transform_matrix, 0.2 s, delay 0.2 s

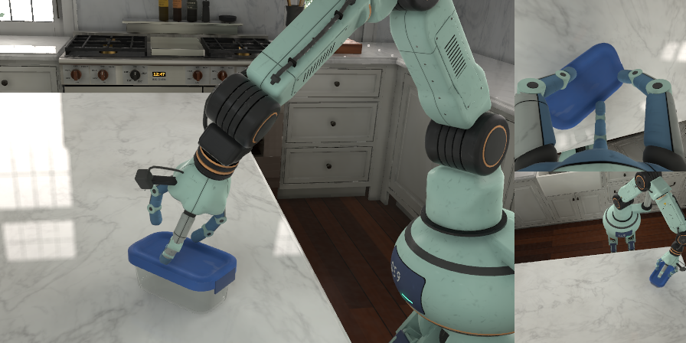R 541 153 1018, 35 -34 -88, -28 -93 25, 67, tips 0 -47 146, 33 19 147, -34 20 147. Camera 571 919 1421, -19 -91 -36, -98 18 4
matrix: 0.897 -0.277 0.345 0.541 -0.157 -0.928 -0.338 0.153 0.414 0.249 -0.876 1.018; gripper: 0.067; thumb: 0.000 -0.047 0.146; index: 0.033 0.019 0.147; middle: -0.034 0.020 0.147

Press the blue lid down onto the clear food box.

matrix: 0.897 -0.277 0.345 0.536 -0.157 -0.928 -0.337 0.155 0.413 0.249 -0.876 1.013; gripper: 0.034; thumb: 0.000 -0.027 0.147; index: 0.021 0.012 0.147; middle: -0.018 0.010 0.147
